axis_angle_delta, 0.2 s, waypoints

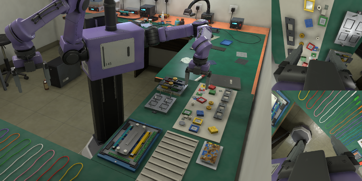R 365 -459 1090, 0 0 -100, 0 -100 0, 94. L 458 286 928, 0 0 -100, -82 -57 0, 94. Base. Camera 1260 -489 1563, -75 40 -53, 47 88 -1

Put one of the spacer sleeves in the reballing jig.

right position: 0.0 0.0 0.0
left position: 0.2 -0.3 -1.8; rotation: 0.05 0.18 -0.98 0.2
base: 0.0 0.0 0.0
